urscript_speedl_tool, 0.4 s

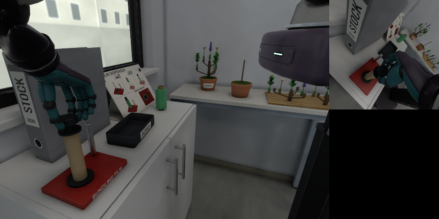R -215 163 365, 0 100 0, 9 0 100, 34, tips 16 22 124, 21 72 125, 4 71 124, -13 69 121, -27 72 110. Base. Camera 344, 0 36 93, 100 1 0

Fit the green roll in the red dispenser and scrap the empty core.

speedl(in_tool([0.002, 0.001, -0.001, 0.00, 0.01, -1.92]), a=5)
rq_move(204)
set_thumb([0.000, 0.000, 0.000])
set_index([0.000, 0.000, 0.000])
set_middle([0.000, 0.000, 0.000])
set_ring([0.000, 0.000, 0.000])
set_little([0.000, 0.000, 0.000])
set_base([0.000, 0.000, 0.000])
